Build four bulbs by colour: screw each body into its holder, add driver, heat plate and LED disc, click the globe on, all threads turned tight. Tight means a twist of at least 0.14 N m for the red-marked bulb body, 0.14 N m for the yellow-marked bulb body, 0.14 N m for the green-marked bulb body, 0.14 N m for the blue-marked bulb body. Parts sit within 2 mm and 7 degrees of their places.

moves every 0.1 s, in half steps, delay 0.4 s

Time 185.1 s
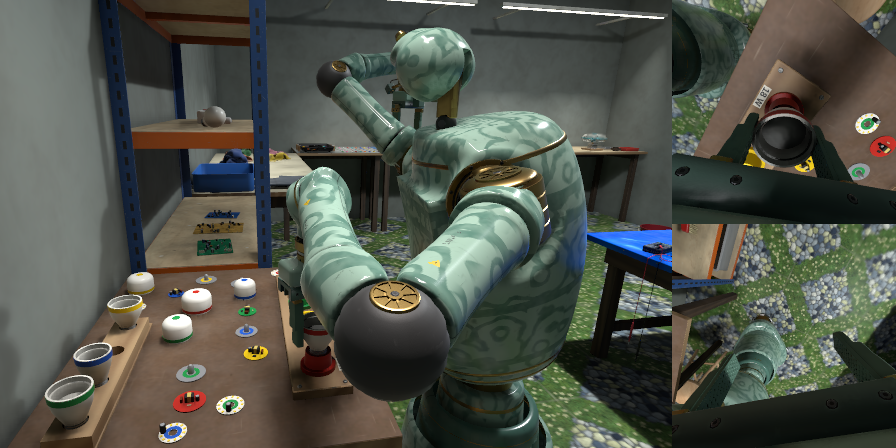C516 R555520579500600500565500576110e500482536 L497586394500600499406500467058e514545326

L503498500502560499500
hold
hold
L503498500500500500500
L503498500500500500510
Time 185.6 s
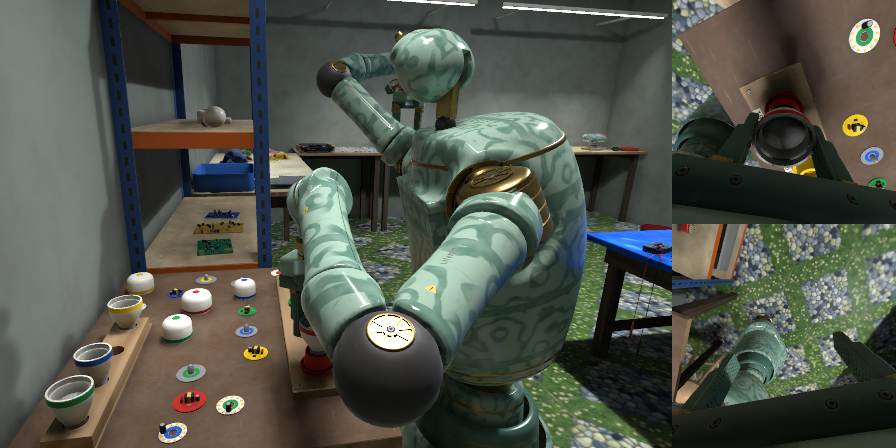C516 R555520579500600500565500576110e500482536 L497586394500600500413501548058e514552328

hold
hold
hold
L500500500500492500500
L500500500500456500500
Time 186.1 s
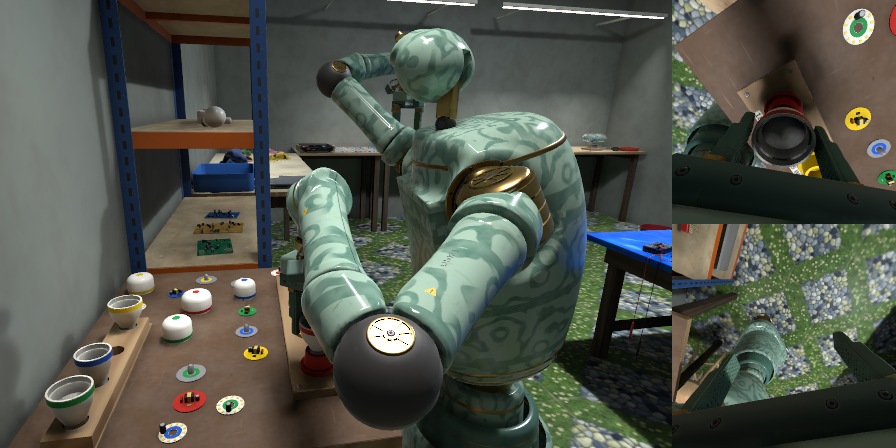C516 R555520579500600500565500576110e500482536 L497586394501600500413501550068e514552328

L500500500500416500500
L500498500500398500500
L500498500500394500500
L500498500500394500500
L500500500500394500500
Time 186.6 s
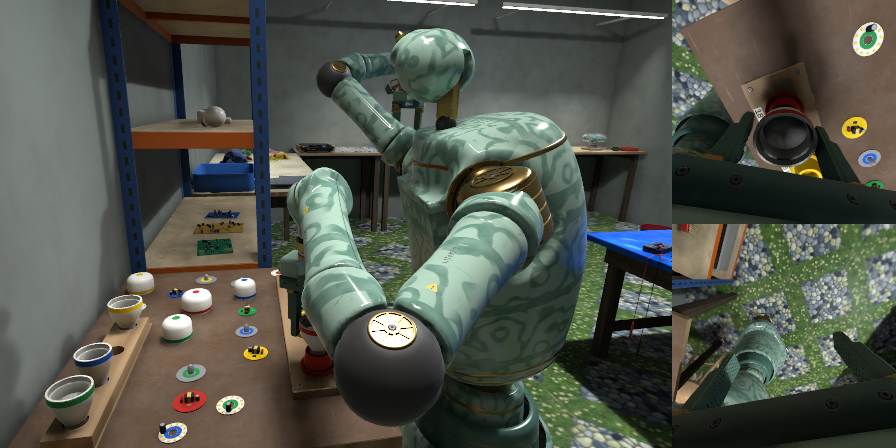C516 R555520579500600500565500576110e500482536 L497586394501600500402501520068e514550327

L502500499500396500500e502482496
L502498499500396500500
L501498502500394500500
L501498502500396500500
L500498500500394500500
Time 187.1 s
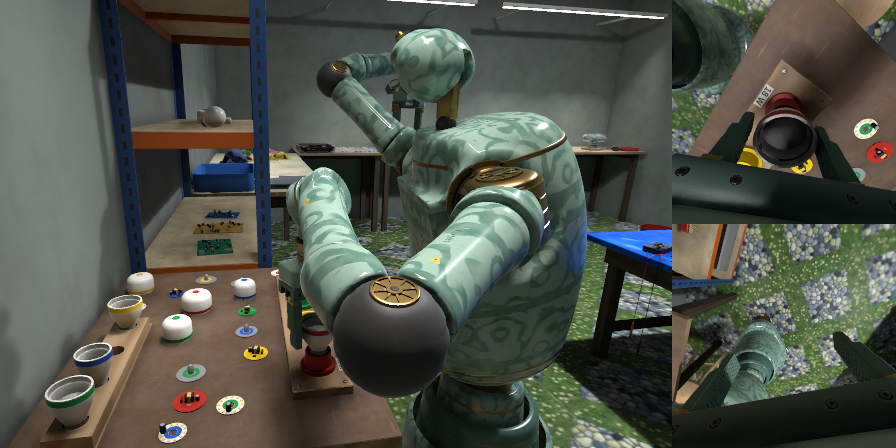C516 R555520579500600500565500576110e500482536 L497586394501600500437500422068e514542325

L500500500500394500500
L502500499500396500500
L502498499500394500500
L501498502500394500500
L501500502500396500500
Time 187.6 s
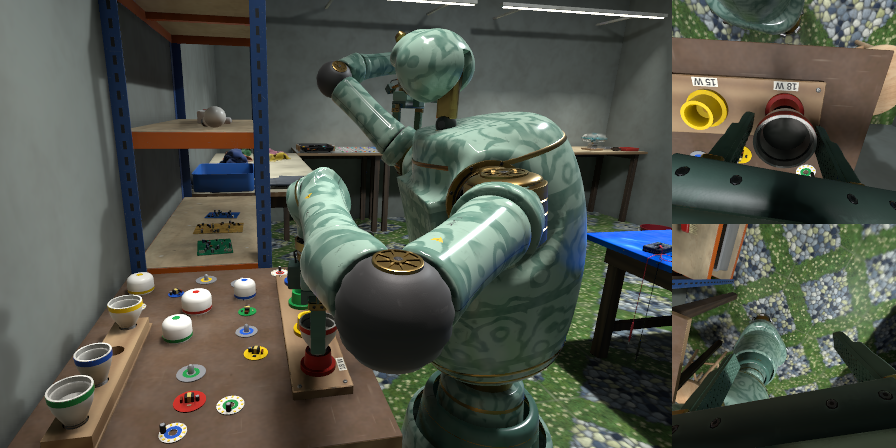C516 R555520579500600500565500576110e500482536 L497586394501600500522500402068e514536324

L500500500500396500500
L500498500500396500500
L502498499500396500500
L502498499500396500500
L500500500500396500500
